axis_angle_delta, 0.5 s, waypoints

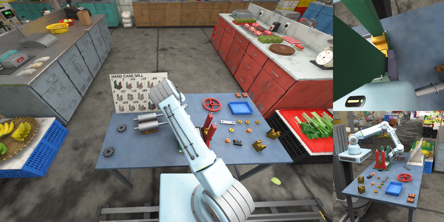R 452 113 102, -82 0 -58, -1 100 0, 29. Base. Head 0 49. Camera 17 184 780, 65 0 -76, 0 -100 0

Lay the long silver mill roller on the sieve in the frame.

position: 0.0 0.1 -0.1; rotation: 0.85 -0.23 0.48 0.1; gripper: 4.4
base: 0.0 0.0 0.0
